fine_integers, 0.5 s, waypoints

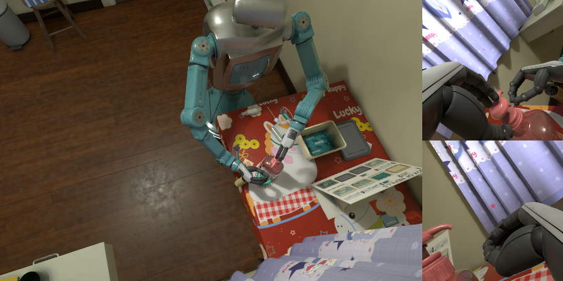R 675 -119 828, 36 93 -5, 89 -32 33, 0, tips 16 48 118, 21 55 123, 4 52 121. L 614 -43 907, 26 -26 -93, -66 66 -36, 41, tips 15 -19 124, 21 -75 125, 4 -75 126. Base. Camera 879 -511 2061, -34 15 -93, 34 94 3
67529,-11923,82826,-13838,-13434,-16708,0,1630,4833,11778,2060,5549,12254,449,5179,12079,61387,-4348,90705,-11309,27321,-5123,4092,1504,-1875,12449,2103,-7478,12529,425,-7456,12590,0,0,0

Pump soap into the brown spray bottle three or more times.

67565,-11947,83101,-13776,-13483,-16670,53,1534,4180,12452,2103,5637,12542,427,5153,12552,61441,-4366,91070,-11381,27460,-4880,4080,1501,-1890,12413,2100,-7461,12511,427,-7454,12558,0,4,2
